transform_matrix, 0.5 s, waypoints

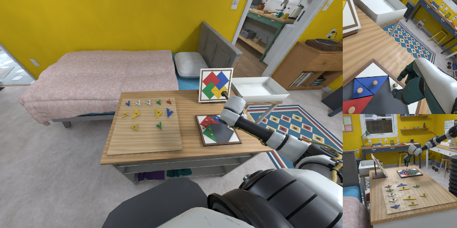R 347 -563 72, 9 2 -100, -13 -99 -3, 12, tips 15 28 125, 15 66 126, 7 44 74, -10 40 66, -22 39 60. Base. Camera 99 -37 635, 59 -27 -76, -39 -92 2
matrix: 0.988 -0.131 0.087 0.347 -0.134 -0.991 0.021 -0.563 0.084 -0.032 -0.996 0.072; gripper: 0.012; thumb: 0.015 0.028 0.125; index: 0.015 0.066 0.126; middle: 0.007 0.044 0.074; ring: -0.010 0.040 0.066; little: -0.022 0.039 0.060
base: 0.000 0.000 0.000

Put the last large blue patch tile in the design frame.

matrix: 0.980 0.177 0.091 0.470 0.175 -0.984 0.035 -0.417 0.095 -0.019 -0.995 0.071; gripper: 0.011; ring: -0.010 0.040 0.065; little: -0.021 0.039 0.060
